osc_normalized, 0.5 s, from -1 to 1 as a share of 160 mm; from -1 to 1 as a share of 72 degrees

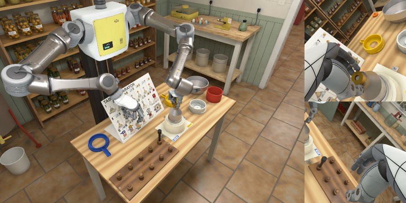R 546 -234 281, 0 0 -100, 90 43 1, 48, tips 13 19 134, 25 83 135, 7 83 135, -11 43 71. L 575 88 189, 0 0 -100, 89 -45 0, 32, tips 15 -26 134, 26 -75 135, 6 -75 136, -11 -43 71. Base. Camera 1123 -688 971, -54 56 -63, 72 69 -1

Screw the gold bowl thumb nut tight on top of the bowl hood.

[0.000, 0.000, 0.000, 0.000, 0.000, 0.000, 0.07, 0.000, 0.000, 0.000, 0.000, 0.000, 0.000, 0.000, 0.000, 0.000, 0.000, 0.000, 0.000, 0.000, 0.000, 0.000, 0.000, 0.000, 0.000, 0.81, 0.028, -0.225, -0.093, -0.010, 0.110, -0.029, 0.000, 0.109, -0.045, 0.000, 0.000, -0.019, 0.000, 0.000, 0.000]
